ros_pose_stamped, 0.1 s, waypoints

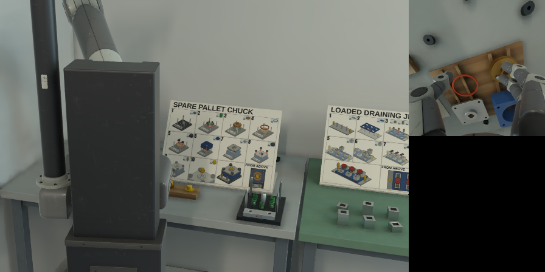R 583 179 850, 1 3 -100, 53 85 3, 104, tips 0 -65 176, 30 62 178, 0 62 178, -30 125 156. Base. Camera -1226 -231 1575, 94 2 -34, 4 -100 3
pose: {position: {x: 0.5830, y: 0.1785, z: 0.8499}, orientation: {x: -0.274, y: -0.962, z: -0.013, w: 0.001}}
gripper: {position: 0.1035}
thumb: {thumb_x: 0.0000, thumb_y: -0.0647, thumb_z: 0.1762}
index: {index_x: 0.0303, index_y: 0.0621, index_z: 0.1783}
middle: {middle_x: 0.0000, middle_y: 0.0621, middle_z: 0.1783}
ring: {ring_x: -0.0303, ring_y: 0.1252, ring_z: 0.1564}
base: {forward: 0.0000, left: 0.0000, turn_left: 0.000}

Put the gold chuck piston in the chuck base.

pose: {position: {x: 0.6328, y: 0.2433, z: 0.8320}, orientation: {x: -0.012, y: -1.000, z: -0.007, w: -0.001}}
gripper: {position: 0.1042}
thumb: {thumb_x: 0.0000, thumb_y: -0.0652, thumb_z: 0.1762}
index: {index_x: 0.0303, index_y: 0.0622, index_z: 0.1783}
middle: {middle_x: 0.0000, middle_y: 0.0625, middle_z: 0.1783}
ring: {ring_x: -0.0303, ring_y: 0.1255, ring_z: 0.1568}
base: {forward: -0.0003, left: 0.0000, turn_left: -0.001}
